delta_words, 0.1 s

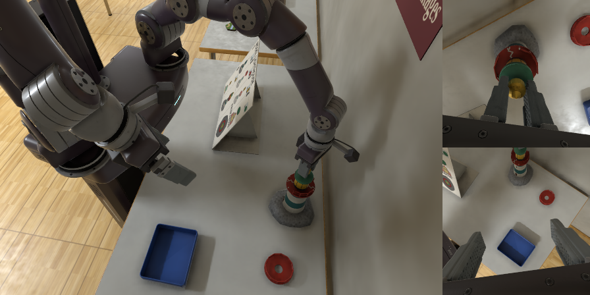R -100 416 304, 42 88 23, 56 -5 -82, 94. L 228 674 449, 0 100 0, -73 0 -69, 24. Base. Camera 917, -2 78 62, 100 3 0

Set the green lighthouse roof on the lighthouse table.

R right 0 tipaway 0 L up 17 tipaway 0 close 9 B500500500
